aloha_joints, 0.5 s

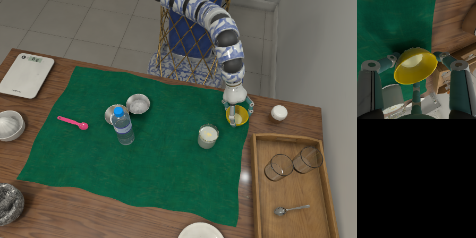R joints -7 12 -36 21 -54 -33 -30, 703 300 41, 32 32 -89, 57 69 45, 78, tips 0 -46 148, 41 23 149, -41 24 149. Torso joints 426. Camera 1280 133 986, -47 -6 -88, -20 98 5
[-0.122, 0.203, -0.625, 0.360, -0.944, -0.572, -0.524, 0.55, 0.000, -0.046, 0.148, 0.041, 0.023, 0.149, -0.041, 0.024, 0.149, 0.426]

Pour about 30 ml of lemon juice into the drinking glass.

[-0.240, 0.213, -0.534, 0.391, -0.825, -0.596, -0.525, 0.43, 0.000, -0.040, 0.147, 0.028, 0.017, 0.147, -0.028, 0.017, 0.147, 0.426]
